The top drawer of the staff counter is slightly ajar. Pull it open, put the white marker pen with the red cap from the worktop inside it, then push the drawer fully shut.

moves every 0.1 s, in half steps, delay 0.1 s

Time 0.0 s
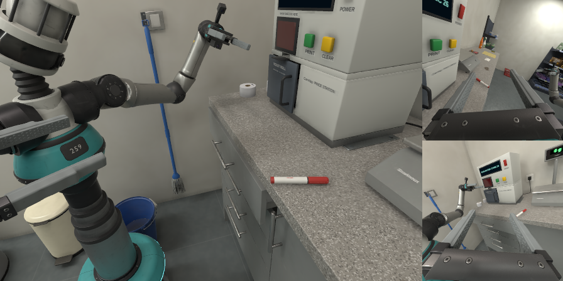C532 R456538317562508578572534439080e384590284 L516529433537507407417458463080e456580479

hold
Re489494495
Re471484485
R500500500e462478482
R500498500e462474482
R501502502500500500460e463476484 L503502497500500500470
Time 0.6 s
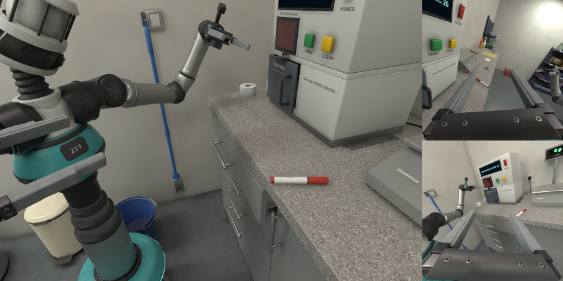C532 R456538317562508578572534439080e379588282 L516529433537507407417458464080e456580479

R504512514503502505460e473490492 L512510487502500501500
R512524529507504512465 L525518472504498501500
R521544548510508522500 L544530451506496502500
R526558565515512527500 L558542434506494500500
R529566576518512531500 L564550428508494500500
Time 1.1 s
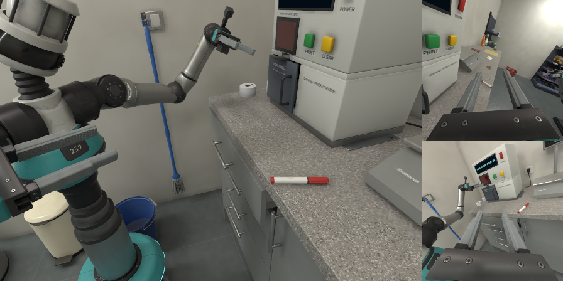C532 R459546325565511575564546438040e372586280 L523534425538511408418459461050e457580478

R530568578517512532500 L565554426508492500500
R530568578515512532500 L561554425508490500500
R528568578515512532500e521510506 L555558423508490500500
R528570578517512532500e534518512 L551562423510486501500
R530570578517512532500e543522517 L545566422512482502500
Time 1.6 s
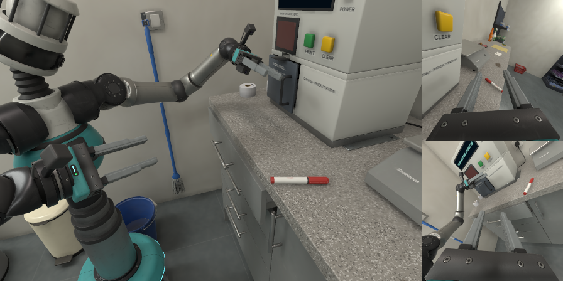C532 R467564347568520570539571442036e373589282 L540550404545519413422462451050e460578476

R528568578517512534500e553528525 L535568421514480502500
R528568578517514534500 L526572422514476502500e520508475
R530570578515514534500 L514570427518472503500e523516467
R528570578515512532500 L502564432520470504500
R529570576517512532500 L495558440520470504500
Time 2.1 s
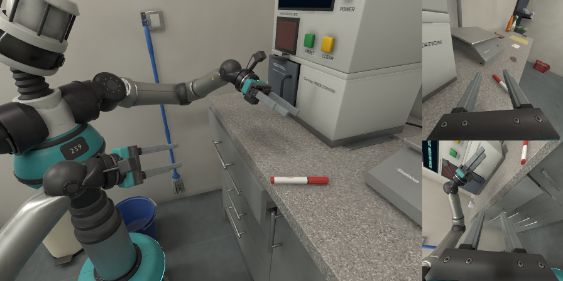C532 R475585372568532566505588453036e390601293 L547571382564535431438470427050e467580467

R528570578517514532500 L489552446521470506500
R528570580517514532500 L487544454523470507500
R527570577517512534500 L483538459524470510500
R527568577515512534500 L480534464524472510500
R526568579515512532500 L476530468526474512500
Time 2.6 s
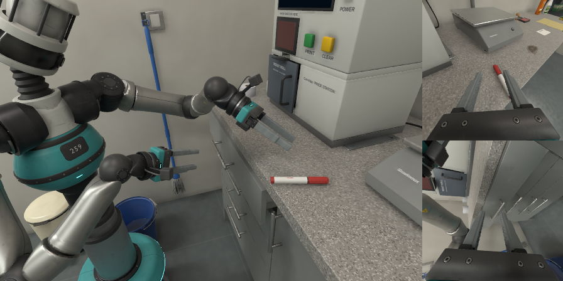C532 R483604394564542564472590468036e401613315 L543583369576552461463484408050e476586447

R526568579515512532500 L475528471526474512500
R527568577516512530500 L477522474524476511500e521484425
R528564573515512527500 L481516481518482510500e516476446
R530554566511510520500e523498553 L488508490510488507500e512480468
R526538546505504512500 L495506494505496504500e505490485
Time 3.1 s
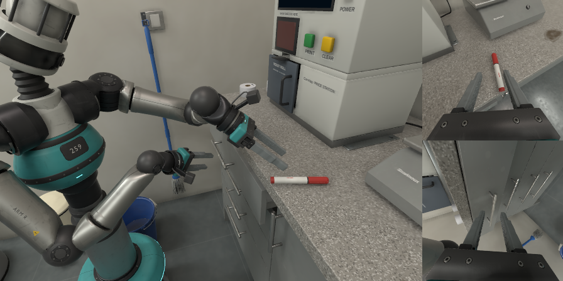C532 R490620413559550564447583483036e405618333 L538588364576563485481499402050e480583431

R520522525503502505500 L499502498
R509508511 L498500499
L500500500500500500500
R501500498 L500502500
hold
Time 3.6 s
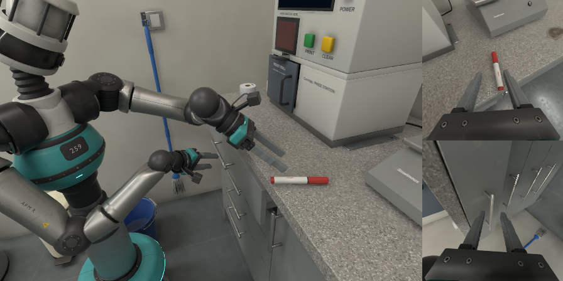C532 R493625418558551564444582486036e409617338 L538588363575564487482500402050e481582429

R502500501 L502502499
R510504507502496501500 L512510493e504492501
R518510516505490504500 L523520486e506484502
R528518523508486507500 L535528481e507480498
R533520529508486507500 L540534479e505486491
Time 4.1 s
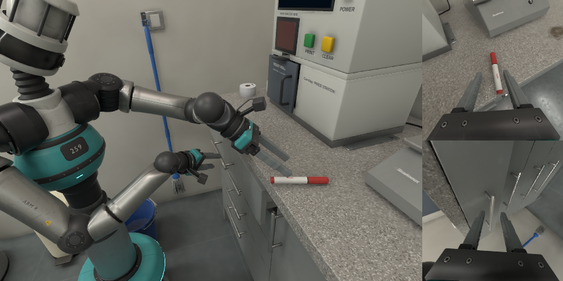C532 R497627421552550569443581484036e413614340 L542592361575564487483500402050e482579429

R527518529505492504500e531474514 L531536487
R519516527504498501500e525476506 L517530493
R513512519e518482503 L509522497
R509508511e512488502 L507516498
L502510499
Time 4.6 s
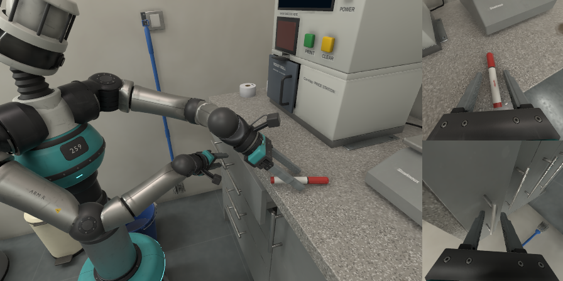C532 R502631427548549573442580485036e419609342 L548599359575564487483500402050e482580428

hold
hold
R500502500500500500464 L500502500500500500460
L500502500500500500460
R500500500 L500502500502502501460
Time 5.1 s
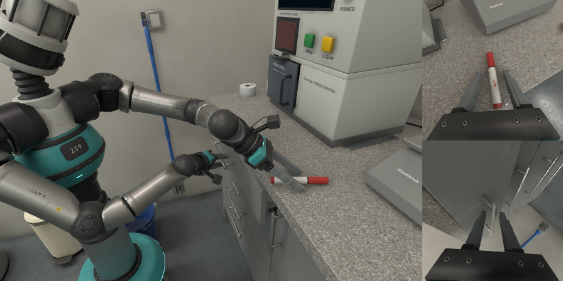C532 R502632428549549573442580485027e419608342 L548600358576564486483499402046e482580428

L499502502502500501460
hold
R502498501500500500500
hold
L502502501
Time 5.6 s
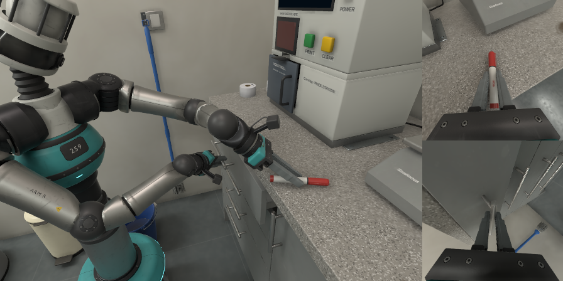C532 R502632428548550572442580483012e420608342 L547600358576564487482500402016e482580428

R500498500 L502500501
R490498497 L502492501
R477498493 L502480501
R455498488 L494464500
R438498483 L484456504
R423498478 L473460513
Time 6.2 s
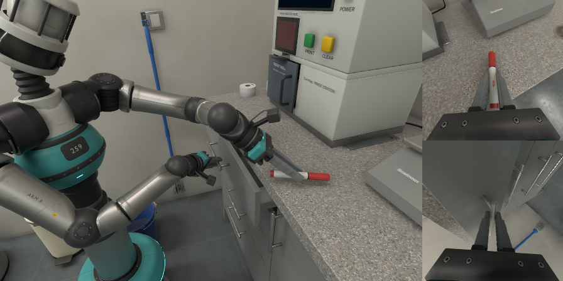C532 R495632426548550572442580484012e416611339 L547595359575564487482500402016e482579427

R413498477 L459470519e503482530
R409498476501500502500 L449478524e502482534
R409498476 L444482527e500486535
R409498476 L444488525499500502500e500480535
R409500476 L449488522e500478534
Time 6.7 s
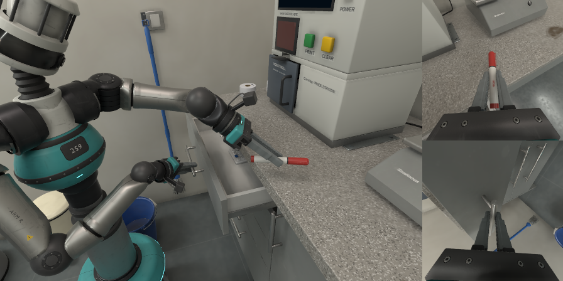C532 R472632420549550572442580484012e400620329 L534588365576564486482500402016e483574434

R409500476 L461490517e500484521
R413500476 L476496509e500490513
R423500478 L491498503
R436500483
R456500487
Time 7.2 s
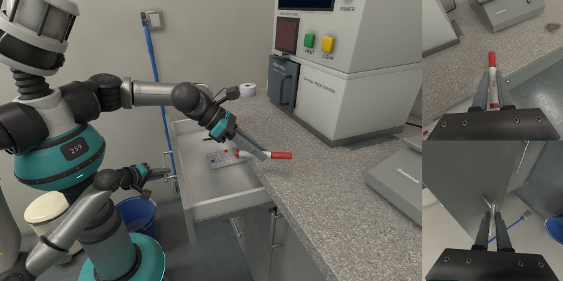C532 R449632414549549572442580484012e380624321 L527586368575564486482500402016e483570440

R473500492
R489500496
hold
hold
L496502507500506500500
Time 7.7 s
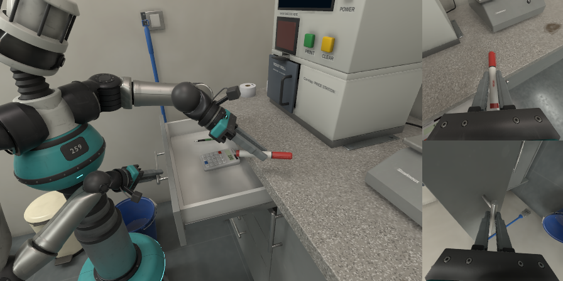C532 R444632412549549572442580484012e374624319 L527586368575564486482500402016e483570440

R499500498 L489502515499514502500
L484504526499524504500
L477506535499532504500
L473508542499538504500
L470508543499538504500
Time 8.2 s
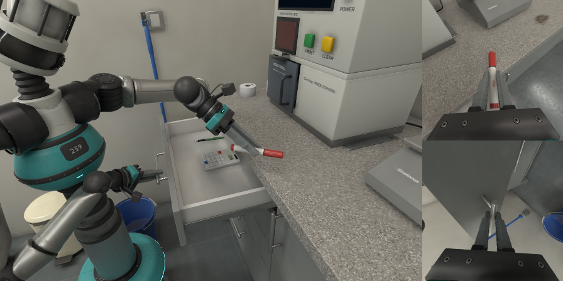C532 R444632412549549572442580484012e374624319 L523588375570566471463499407016e479570453

L468510544499538504500
L463510545499540502500
L461510547499540502500
R499500498500500500500 L459512546499538502500
L456514547498538501500
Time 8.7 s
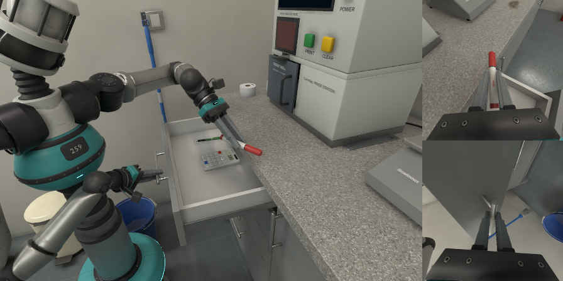C532 R444632412548549572442580484012e374624319 L513591388553567448432497427016e461560480

L449512549498538499500
L437512548499536496500
L427516540499534496500e417458531
L435530528500526494500
L452546514500516494500
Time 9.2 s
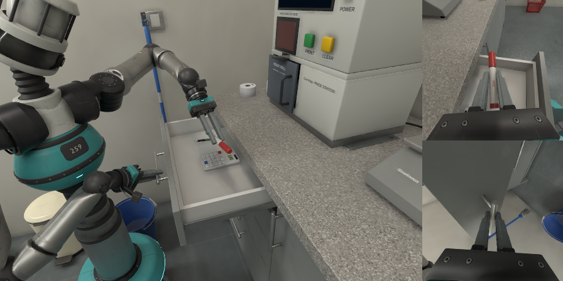C532 R444632412548549572442580484012e374624319 L496595400535565433412498452016e437545492

L482572503501508498500
L511590497500504500500
R501500498 L526598496
L526596496
L525590495
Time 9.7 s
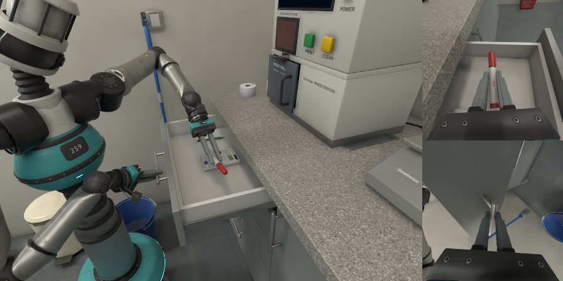C532 R444632412548549572442580484012e374624319 L496617400532564430409499458016e440547492

L524578497
L519560500
L512546502
L506532502
L502522501
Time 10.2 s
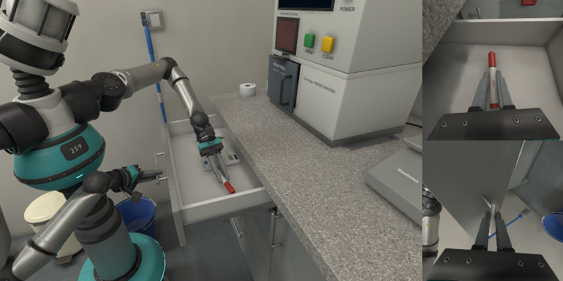C532 R444632412548549572442580484012e374624319 L501635400532564430410499457016e450557487

L500514500
L500510500501500498520
hold
hold
hold
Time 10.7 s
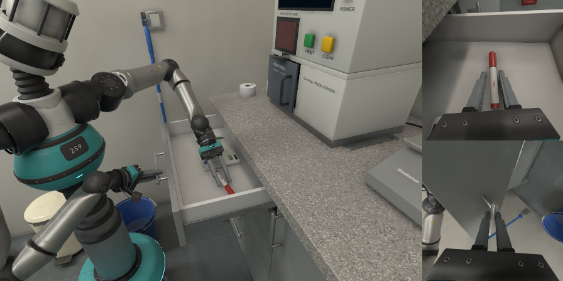C532 R444632412548549572442580484012e374624319 L501637400533564431410500457032e452559486

L499502498
hold
hold
L498494499
L496482501
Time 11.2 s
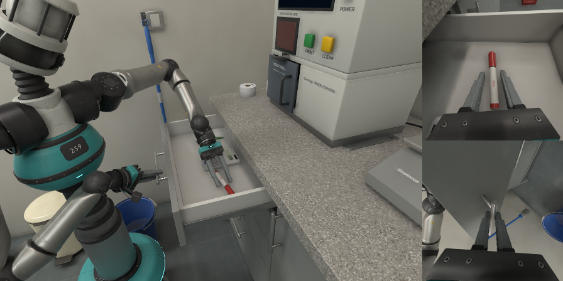C532 R444632412548549572442580484012e374624319 L501637400533564431409500458036e452559486

L496460501
L489442501
L482426503
R502500499 L478412504
R512500502 L474404504e445460521
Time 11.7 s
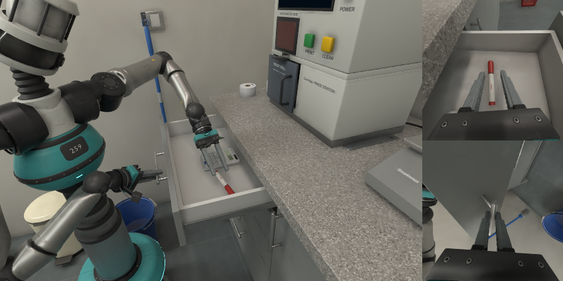C532 R444632412548549572442580484012e374624319 L498622400533564431410501457036e446552489

R525500506 L472400504
R551500511e547498510 L476404509
R570500517e566496518 L485414521499500502500
R588500521502502501500 L507434544
R597500524 L530454566
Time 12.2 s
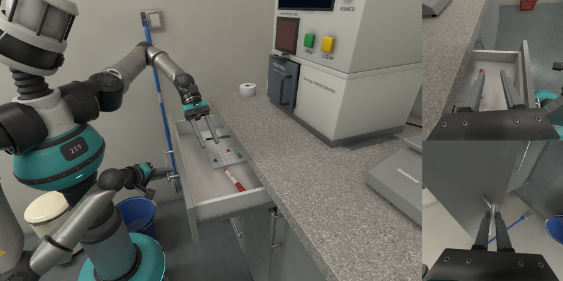C532 R455632415548550573442580484012e383623321 L492597404533565431410500457036e430543494

R601500525 L545468579
R594500522e572478531 L549478580
R559498514e556472502 L530488553
Re537470476 L509498517
R498498499e527468466 L500500500
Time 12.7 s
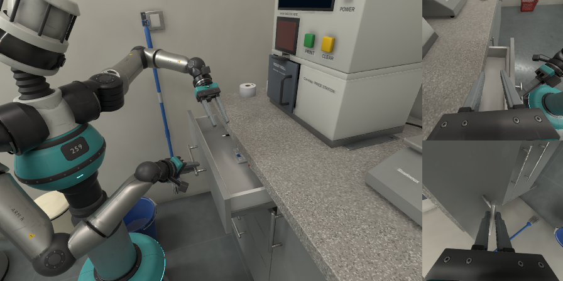C532 R476632421548550573442580484012e405616326 L501590422532564430409500458036e423546496

Re529464467
Re530462470
R515496505e536462484 L510498516500500500540
R554496515e550462513 L529488549500500500540
R591496524e562458538 L541486565500500500540
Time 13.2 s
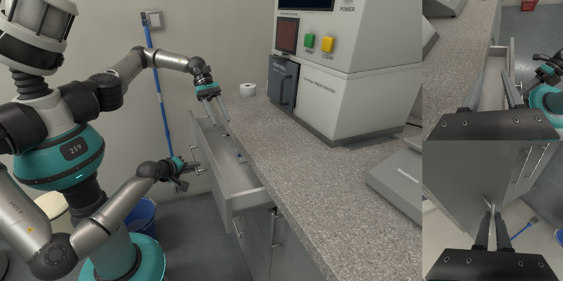C532 R478632421548550572442580483012e412608320 L502590424533564430409500458044e423546496

R604496528e564454551 L534490554500500500532
R596496527e556454557 L518494531
R589496525 L507498512
R581496523
R567496521502504499500
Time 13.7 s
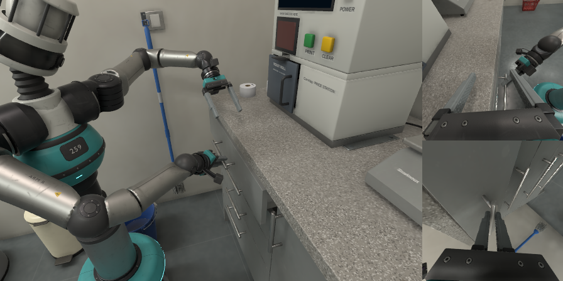C532 R504632428547550572442579482012e429594334 L508587434533564430409500458080e425548496

R550496515
R534496511
R520496508
R511496505e504492514
R513496506504502499500e503492509
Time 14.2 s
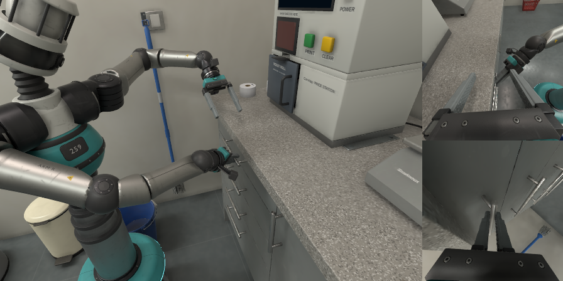C532 R513632430547551572442579482012e432591346 L508587434533564430409500458080e425548496

hold
hold
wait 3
L504502501
L506504502
hold
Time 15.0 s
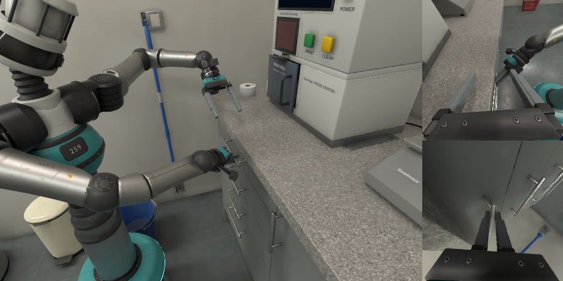C532 R513632430547551572442579482012e433590346 L508587434533564430409500458080e425549496

hold
hold
R502502501500500500500
hold
hold
hold
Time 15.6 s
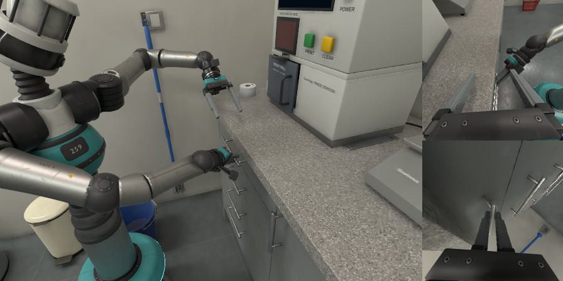C532 R513632430547551572442579482012e433590346 L509588434533564430409500458080e425549496

R500500500
hold
hold
hold
R500500500500500500522
hold
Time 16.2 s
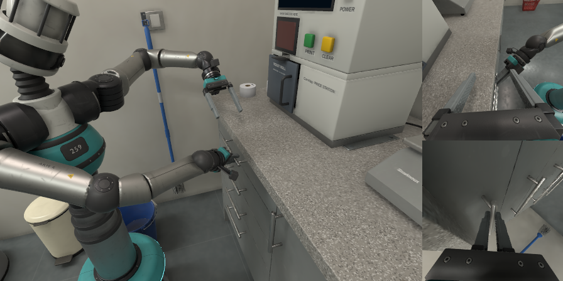C532 R513632430547551572442579482012e433590346 L509588434533564430409500458080e425549496

hold
hold
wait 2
R500500500
R501494496502502499500
R500486492
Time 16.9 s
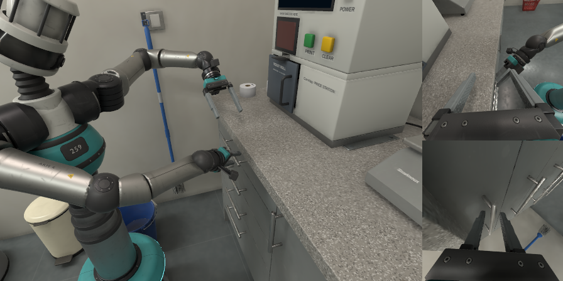C532 R514632430547550572442579482034e433590346 L509588434533564430409500458080e425549496

R486480477502502499500
R469476465
R451474456500500500500
R438474456500500500540
R434476457500500500540
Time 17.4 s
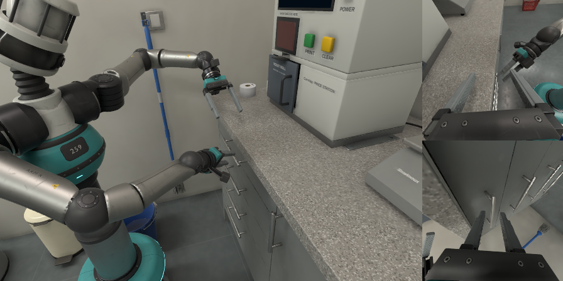C532 R506626422549549572442580485034e432587331 L509588434533564430409500458080e425549496

R439480460499498502540
R454486471499498502533
R470492482
R486496491
R497498497
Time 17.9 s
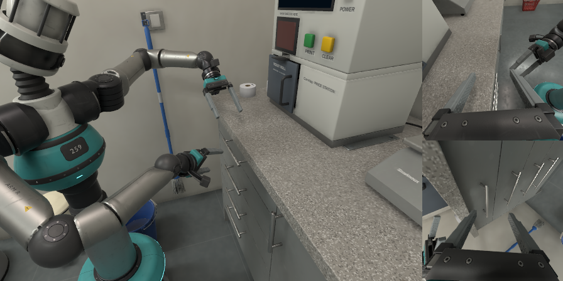C532 R493622414548549572442580484079e425589315 L509588434533564430409500458080e425549496

hold
hold
hold
hold
hold
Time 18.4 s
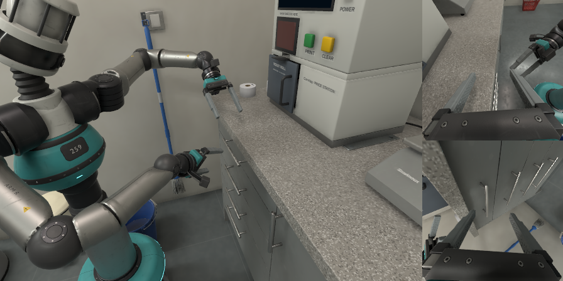C532 R493622413548549572442580484080e425589315 L509588434533564430409500458080e425549496

hold
hold
hold
hold
hold
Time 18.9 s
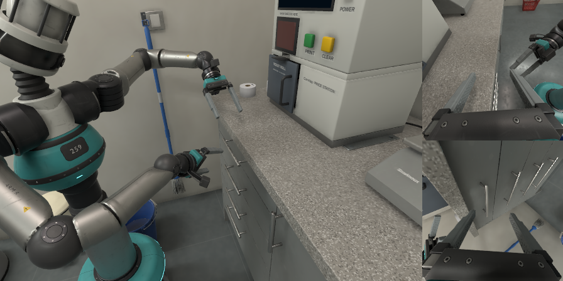C532 R493622413548549572442580484080e425589315 L509588434533564430409500458080e425549496

done
